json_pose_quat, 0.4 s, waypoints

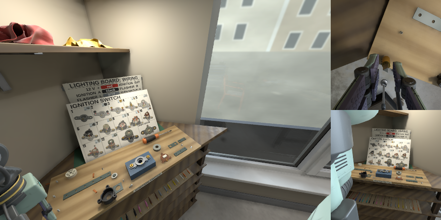R 494 183 84, 0 0 -100, 48 -88 0, 22. Base. Camera 236 -44 484, 77 -43 -47, -48 -87 0
{"arm": {"position": [0.494, 0.183, 0.084], "rotation": [0.000, 0.969, 0.247, 0.001], "gripper": 0.022}, "base": [0.000, 0.000, 0.000]}

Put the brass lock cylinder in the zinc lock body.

{"arm": {"position": [0.494, 0.183, 0.075], "rotation": [0.000, 0.968, 0.251, 0.001]}}
